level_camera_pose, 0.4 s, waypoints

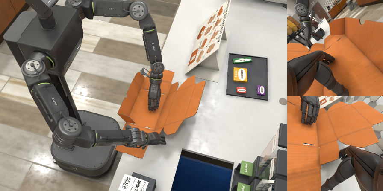R -2 1396 672, 1 100 0, 89 -1 46, 81, tips 13 -11 103, 17 90 104, 3 90 105, -11 90 102, -24 88 86. L -2 1420 930, 0 100 -3, 18 3 98, 81, tips 13 10 103, 18 -89 104, 3 -90 105, -11 -90 102, -24 -88 86. Base. Camera 2323, -3 83 56, 100 3 0
R500849418501600500589499546081t500500500i500500500m500500500r500500500l500500500 L499855482500600497518503598081t500500500i500500500m500500500r500500500l500500500 B500500500

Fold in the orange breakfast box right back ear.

R487847428500600501590500544081i501500501m501501500 L499857483499600497517503598072t501497500m500506502
